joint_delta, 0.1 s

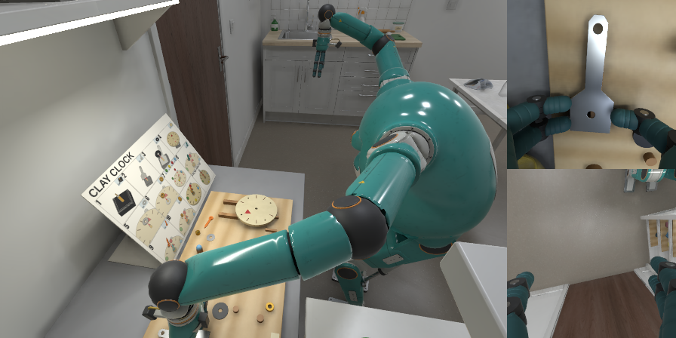R joints 7 107 47 96 -70 114 112, 386 -471 263, 0 0 -100, 0 100 0, 126, tips 0 -75 146, 12 74 147, -12 74 147. L joints 74 103 -74 61 -64 73 -104, 416 691 18, 0 0 -100, 19 -98 0, 38, tips 0 27 129, 12 -27 130, -12 -28 130. Torso joints 384. Base. Camera 208 841 645, 30 -73 -61, -93 -36 -3

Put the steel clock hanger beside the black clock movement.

R500499500500500501500500 L510513509512492517508496t500498499i500501500m500503499 B500500500
